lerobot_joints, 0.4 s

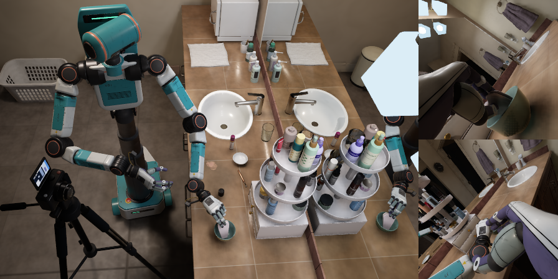R joints 40 23 -64 98 -135 21 -99, 483 166 263, -17 94 -29, 99 16 -5, 63, tips 15 8 122, 21 87 123, 4 87 123, -12 87 119, -27 88 105. L joints 34 31 -54 52 -60 -45 111, 672 389 82, 61 45 -65, -68 -12 -72, 16, tips 15 -31 122, 24 -62 123, 6 -62 122, -7 -29 64, -17 -31 56. Torso joints 533. Camera 1401 96 1602, -63 18 -76, 23 97 4
{"right_j1.pos": 39.6, "right_j2.pos": 22.9, "right_j3.pos": -63.9, "right_j4.pos": 97.9, "right_j5.pos": -135.3, "right_j6.pos": 21.1, "right_j7.pos": -98.8, "right_grip.pos": 68, "right_thumb_x.pos": 15.1, "right_thumb_y.pos": 8.4, "right_thumb_z.pos": 122.1, "right_index_x.pos": 21.1, "right_index_y.pos": 87.1, "right_index_z.pos": 123.1, "right_middle_x.pos": 4.1, "right_middle_y.pos": 86.5, "right_middle_z.pos": 122.9, "right_ring_x.pos": -12.1, "right_ring_y.pos": 87.5, "right_ring_z.pos": 119.3, "right_little_x.pos": -27.5, "right_little_y.pos": 87.6, "right_little_z.pos": 104.7, "left_j1.pos": 34.2, "left_j2.pos": 30.8, "left_j3.pos": -54.2, "left_j4.pos": 52.0, "left_j5.pos": -60.4, "left_j6.pos": -45.0, "left_j7.pos": 110.8, "left_grip.pos": 17, "left_thumb_x.pos": 15.0, "left_thumb_y.pos": -31.3, "left_thumb_z.pos": 121.9, "left_index_x.pos": 23.8, "left_index_y.pos": -62.3, "left_index_z.pos": 122.8, "left_middle_x.pos": 6.4, "left_middle_y.pos": -62.1, "left_middle_z.pos": 122.2, "left_ring_x.pos": -7.4, "left_ring_y.pos": -28.7, "left_ring_z.pos": 64.2, "left_little_x.pos": -16.7, "left_little_y.pos": -30.8, "left_little_z.pos": 56.3, "t1.pos": 533.1}

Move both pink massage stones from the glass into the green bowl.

{"right_j1.pos": 39.6, "right_j2.pos": 22.9, "right_j3.pos": -63.9, "right_j4.pos": 97.9, "right_j5.pos": -135.3, "right_j6.pos": 21.1, "right_j7.pos": -98.8, "right_grip.pos": 68, "right_thumb_x.pos": 15.1, "right_thumb_y.pos": 7.5, "right_thumb_z.pos": 122.0, "right_index_x.pos": 21.0, "right_index_y.pos": 87.0, "right_index_z.pos": 123.2, "right_middle_x.pos": 4.3, "right_middle_y.pos": 86.9, "right_middle_z.pos": 123.4, "right_ring_x.pos": -12.2, "right_ring_y.pos": 87.7, "right_ring_z.pos": 119.3, "right_little_x.pos": -27.4, "right_little_y.pos": 87.8, "right_little_z.pos": 104.6, "left_j1.pos": 34.2, "left_j2.pos": 30.7, "left_j3.pos": -54.2, "left_j4.pos": 51.8, "left_j5.pos": -60.6, "left_j6.pos": -45.0, "left_j7.pos": 110.9, "left_grip.pos": 30, "left_thumb_x.pos": 15.0, "left_thumb_y.pos": -25.3, "left_thumb_z.pos": 120.9, "left_index_x.pos": 23.9, "left_index_y.pos": -68.6, "left_index_z.pos": 122.7, "left_middle_x.pos": 6.4, "left_middle_y.pos": -68.1, "left_middle_z.pos": 122.6, "left_ring_x.pos": -8.6, "left_ring_y.pos": -30.8, "left_ring_z.pos": 73.6, "left_little_x.pos": -17.3, "left_little_y.pos": -32.1, "left_little_z.pos": 68.6, "t1.pos": 533.1}
